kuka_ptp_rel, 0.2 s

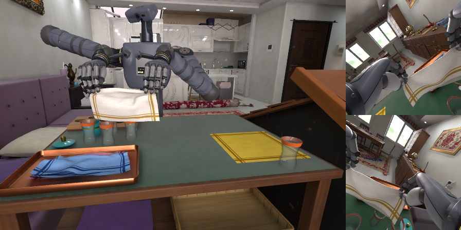R joints 110 36 -114 111 34 -63 105, 632 -97 200, 44 12 -89, 90 -8 43, 0, tips 16 46 122, 21 58 125, 4 54 124, -13 52 122, -27 54 109. L joints 54 23 -42 107 17 -80 45, 644 80 200, 42 -12 -90, -90 8 -43, 0, tips 16 -45 122, 21 -58 126, 4 -54 123, -12 -51 122, -28 -53 109. Torso joints 576. Base. Camera 1284 164 286, -97 -1 -26, -1 100 0

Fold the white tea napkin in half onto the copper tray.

R: PTP_REL {A1 -1.25, A2 2.22, A3 -0.44, A4 -3.16, A5 -3.37, A6 5.75, A7 -2.88}
L: PTP_REL {A1 0.80, A2 -3.47, A3 -1.81, A4 -3.30, A5 -5.13, A6 0.52, A7 2.23}
